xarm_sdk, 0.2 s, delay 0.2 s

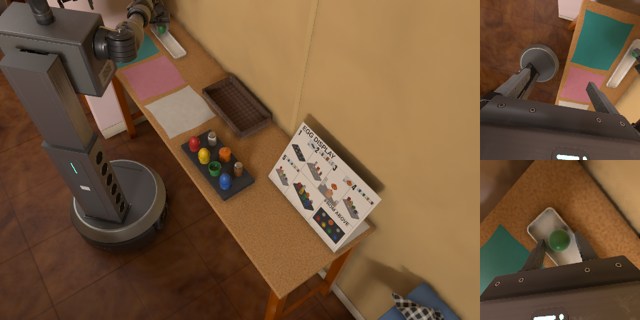R 750 -123 41, 33 10 -94, 29 -96 0, 56. L 400 106 350, 0 0 -100, 72 -70 0, 110. Camera -1042 -934 1486, 57 11 -82, 21 -98 1
right.set_servo_cartesian([750.0, -123.3, 41.3, -180.0, -20.1, 17.0])
right.set_gripper_position(436)
left.set_servo_cartesian([400.4, 105.7, 350.2, 179.8, -0.2, 45.9])
left.set_gripper_position(850)

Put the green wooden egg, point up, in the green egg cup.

right.set_servo_cartesian([750.0, -122.4, 42.0, -180.0, -20.1, 17.1])
right.set_gripper_position(398)
left.set_servo_cartesian([400.4, 105.6, 350.2, 179.8, -0.2, 46.0])
